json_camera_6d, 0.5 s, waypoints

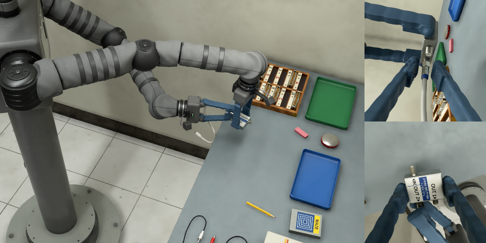R 202 -11 1797, -5 66 75, -56 61 -57, 54. L 178 -30 1828, 100 9 -2, -4 65 76, 21. Camera 2241, 2 -67 -74
{"right": {"position": [0.202, -0.011, 1.797], "rotation": [0.828, 0.451, -0.332, -0.557, 0.605, -0.569], "gripper": 0.054}, "left": {"position": [0.178, -0.030, 1.828], "rotation": [-0.078, 0.754, -0.652, -0.040, 0.651, 0.758], "gripper": 0.021}}

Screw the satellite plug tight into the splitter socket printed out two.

{"right": {"position": [0.202, -0.011, 1.796], "rotation": [0.828, 0.451, -0.332, -0.558, 0.605, -0.568], "gripper": 0.044}, "left": {"position": [0.172, -0.031, 1.833], "rotation": [0.040, 0.284, -0.958, -0.369, 0.895, 0.250], "gripper": 0.021}}
